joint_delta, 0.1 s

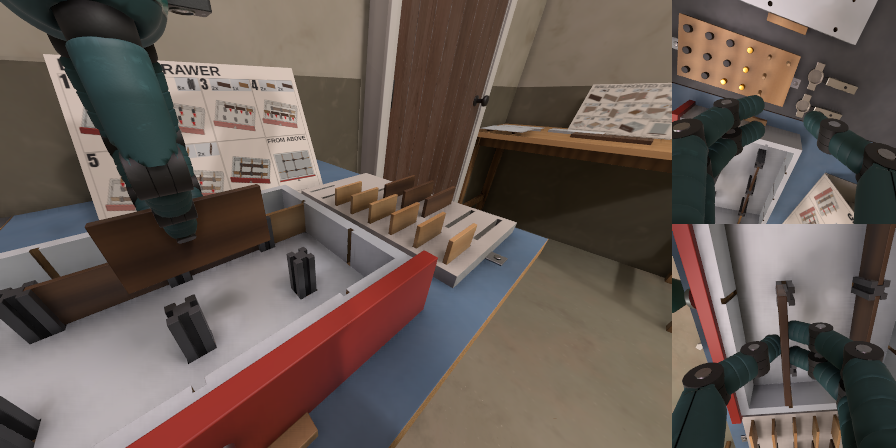R joints 113 44 -87 118 100 -75 87, 349 -21 123, 4 0 -100, 99 15 4, 0, tips 0 -8 145, 12 8 146, -12 8 146. L joints 107 97 -80 110 -69 95 61, 393 366 234, 0 -1 -100, 91 41 0, 31, tips 0 25 145, 12 -23 147, -12 -23 147. Torso joints 473. Base. Head -30 30. Camera 186 -46 189, 75 -44 -50, -50 -86 0

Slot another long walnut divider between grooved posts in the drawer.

R522411495440499510533500t500521488i500482491m500482491 L502502501501501501500501t500501500i500499500m500499500 B500500500 E500500
